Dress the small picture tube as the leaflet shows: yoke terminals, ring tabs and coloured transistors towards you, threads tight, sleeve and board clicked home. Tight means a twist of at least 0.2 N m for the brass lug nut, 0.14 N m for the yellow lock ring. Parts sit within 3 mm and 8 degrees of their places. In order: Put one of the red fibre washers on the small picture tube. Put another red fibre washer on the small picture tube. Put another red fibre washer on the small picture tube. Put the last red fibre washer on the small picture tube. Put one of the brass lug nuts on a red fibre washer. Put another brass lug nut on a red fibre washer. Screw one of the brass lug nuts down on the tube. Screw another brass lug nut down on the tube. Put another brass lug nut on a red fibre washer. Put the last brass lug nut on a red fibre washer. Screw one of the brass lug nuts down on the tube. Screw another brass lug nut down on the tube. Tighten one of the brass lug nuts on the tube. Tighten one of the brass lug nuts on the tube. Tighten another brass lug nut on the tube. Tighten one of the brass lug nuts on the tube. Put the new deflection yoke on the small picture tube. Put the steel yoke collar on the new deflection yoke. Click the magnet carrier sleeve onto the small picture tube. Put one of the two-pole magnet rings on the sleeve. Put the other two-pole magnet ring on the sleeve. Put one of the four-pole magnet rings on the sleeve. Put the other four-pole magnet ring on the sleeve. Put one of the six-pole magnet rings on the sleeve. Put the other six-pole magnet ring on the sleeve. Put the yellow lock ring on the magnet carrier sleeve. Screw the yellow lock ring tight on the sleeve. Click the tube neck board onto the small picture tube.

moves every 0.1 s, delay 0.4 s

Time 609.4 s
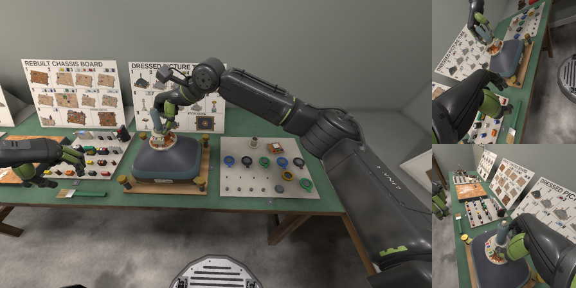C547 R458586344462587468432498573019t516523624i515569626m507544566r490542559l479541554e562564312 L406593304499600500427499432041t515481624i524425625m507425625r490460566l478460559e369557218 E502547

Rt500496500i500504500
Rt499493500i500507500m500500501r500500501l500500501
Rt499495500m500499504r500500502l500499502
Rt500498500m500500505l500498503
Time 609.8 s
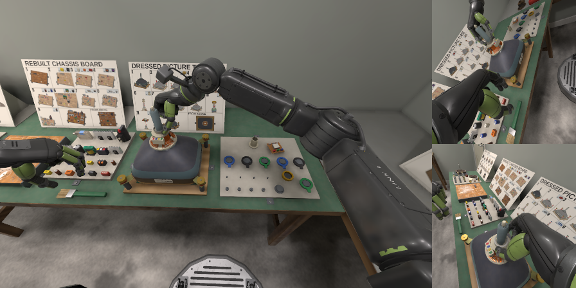C547 R458586344462587468432498573019t516523624i515569626m507544566r490542559l479541553e562564312 L406593304499600500427499432041t515481624i524425625m507425625r490460566l478460559e369557218 E502547

Ri500501500m500500505r500500502l501498503
R502498501m499500504r500500502l501499503
R507495505r500500502
R513491510r500500502l500500502
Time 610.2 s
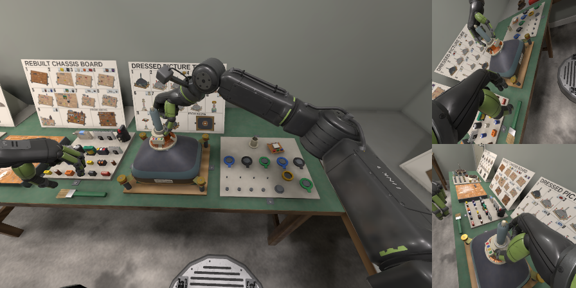C547 R458586344462587468432498573028t515517624i515576626m507544569r490542560l478540555e562564312 L406593304499600500427499432041t515481624i524425625m507425625r490460566l478460559e369557218 E502547

R521488516m500500501r500500502
R528489519
R537498519r500499501
R545508517499500500500r500499501
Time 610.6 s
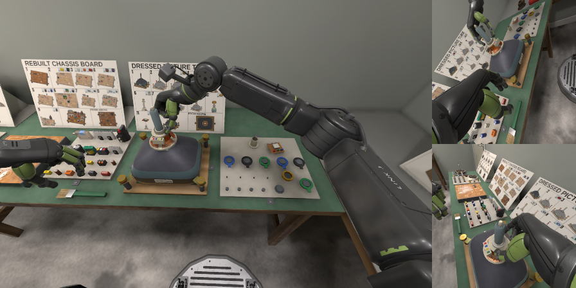C547 R460585345462587468432497573028t515517624i515577626m506543574r490541563l479539558e562564312 L406593304499600500427499432041t515481624i524425625m507425625r490460566l478460559e369557218 E502547

R549516514
R548519511e531511491
R548520511r500500501
R548519511
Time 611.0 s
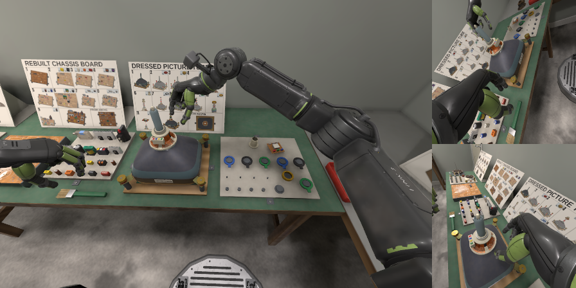C547 R476584354462587467432498573028t515517624i515577626m506543574r490541565l479539559e571565311 L406593304499600500427499432041t515481624i524425625m507425625r490460566l478460559e369557218 E502547

R548520511499499499500
R548519511
R548520511
R548520511
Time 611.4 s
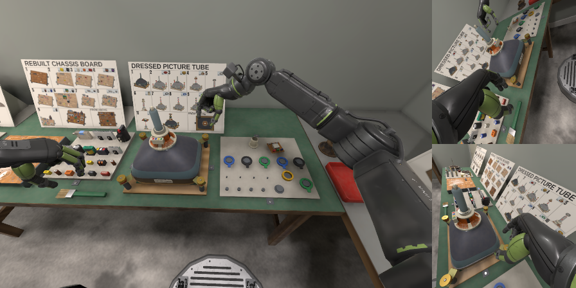C547 R494592359462587467432498573028t515517624i515577626m506543574r490540566l479539559e581569308 L406593304499600500427499432041t515481624i524425625m507425625r490460566l478460559e369557218 E502547

R548520511
R546520511499500499500e510503493
R543521510e507502495
R537520509500500500500e505503496
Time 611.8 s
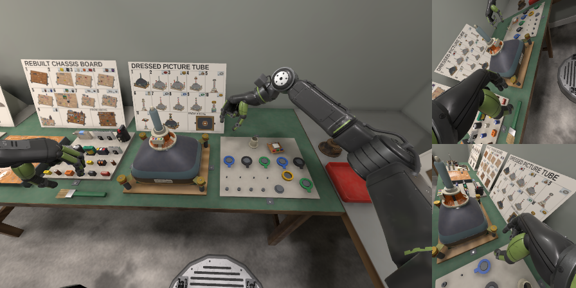C547 R515601364463587466431499573028t515517624i515577626m506543574r490540566l479539559e590574303 L406593304499600500427499432041t515481624i524425625m507425625r490460566l478460559e369557218 E502547

R529518506
R521515504
R513512502
R507509501
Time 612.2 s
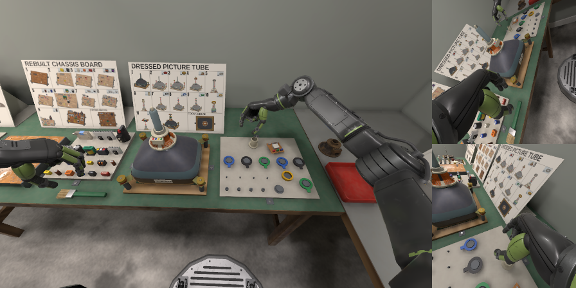C547 R534610369464587465431500573028t515517624i515577626m506543574r490540566l479539559e594576300 L406593304499600500427499432041t515481624i524425625m507425625r490460566l478460559e369557218 E502547

R503505500
R501503500
hold
hold
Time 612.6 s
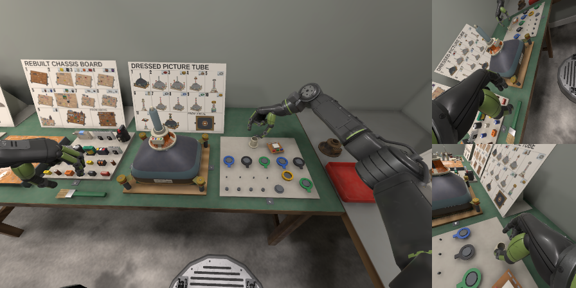C547 R542617371464586465431500573028t515517624i515577626m506543574r490540566l479539559e595578299 L406593304499600500427499432041t515481624i524425625m507425625r490460566l478460559e369557218 E502547

hold
hold
hold
hold
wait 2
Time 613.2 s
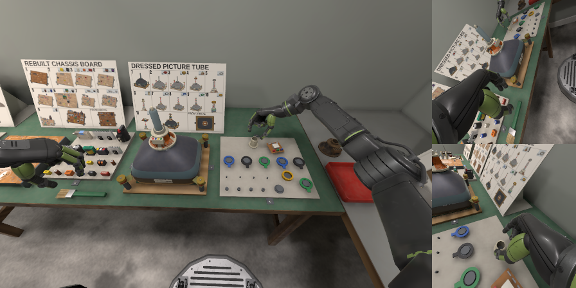C547 R542618371464587465431500573028t515517624i515577626m506543574r490540566l479539559e594579299 L406593304499600500427499432041t515481624i524425625m507425625r490460566l478460559e369557218 E502547

R501505499
R502511500
R502516500501501500500
R501516500
R501513499
R501508499
R501505499
